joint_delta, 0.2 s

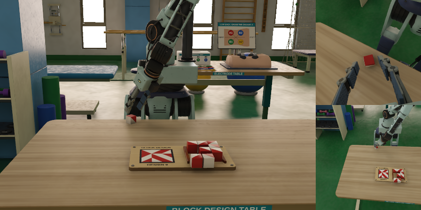R joints -38 44 -43 136 10 35 124, 239 -113 78, -41 -37 -83, -69 72 2, 56. Torso joints 376. Base. Camera 1600 -66 446, -97 3 -26, 3 100 1

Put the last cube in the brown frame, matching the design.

R493517499503504493514500
